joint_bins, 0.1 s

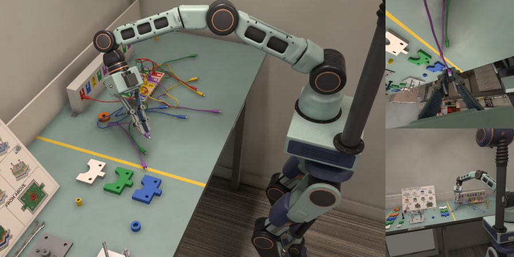R joints -9 60 20 49 15 95 42, 520 296 1045, -53 36 -76, -40 -90 -14, 10. Torso joints 405. Base. Camera 26 1138 1928, 27 -69 -68, -93 -36 0

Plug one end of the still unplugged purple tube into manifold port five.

137 110 129 147 129 110 117 0 128 128 128 128
